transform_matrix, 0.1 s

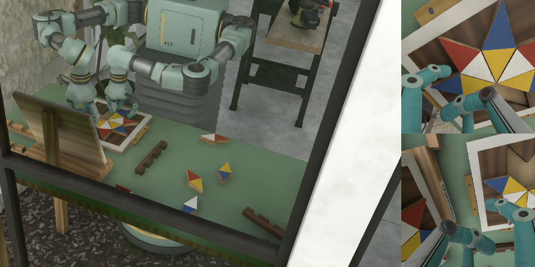R 529 -178 108, 0 1 -100, -70 72 0, 53, tips 0 28 102, 33 19 147, -33 19 146. L 352 -131 33, -1 0 -100, 100 -3 -1, 54, tips 0 -29 102, 33 -19 146, -33 -19 146. Base. Camera 1637 435 989, -80 -16 -58, -27 95 12
right matrix: -0.718 -0.696 -0.001 0.529 -0.696 0.718 0.006 -0.178 -0.003 0.005 -1.000 0.108; gripper: 0.053; thumb: 0.000 0.028 0.102; index: 0.033 0.019 0.147; middle: -0.033 0.019 0.146
left matrix: 0.025 1.000 -0.011 0.352 1.000 -0.025 0.000 -0.131 -0.001 -0.011 -1.000 0.033; gripper: 0.054; thumb: 0.000 -0.029 0.102; index: 0.033 -0.019 0.146; middle: -0.033 -0.019 0.146
base: 0.000 0.000 0.000

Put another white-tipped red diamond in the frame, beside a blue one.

right matrix: -0.718 -0.696 -0.001 0.529 -0.696 0.718 0.004 -0.178 -0.002 0.004 -1.000 0.108; index: 0.033 0.018 0.147
left matrix: 0.025 1.000 -0.011 0.351 1.000 -0.025 -0.001 -0.130 -0.001 -0.011 -1.000 0.042; thumb: 0.000 -0.028 0.102
